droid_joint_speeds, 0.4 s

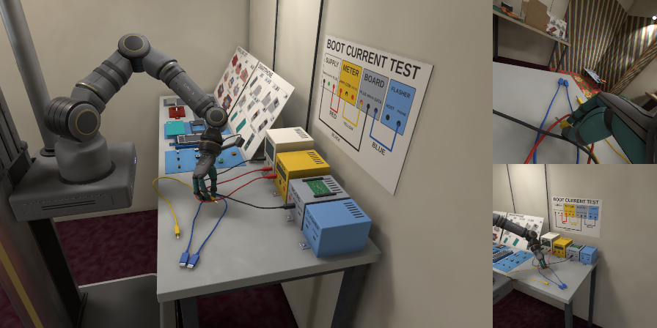R joints 130 -56 116 113 10 55 131, 388 -151 47, 15 -28 -95, -77 -64 7, 6, tips 15 29 105, 17 49 106, 3 47 105. Torso joints 518. Base. Camera 307 -847 541, 22 84 -49, 97 -24 2

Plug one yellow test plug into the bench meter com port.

[-0.09, 0.18, 0.03, -0.07, -0.35, -0.52, -0.48, 1.00, -0.006, 0.003, -0.002, 0.001, 0.008, 0.005, 0.000, 0.000, 0.000, 0.001, 0.000, 0.000, 0.000]
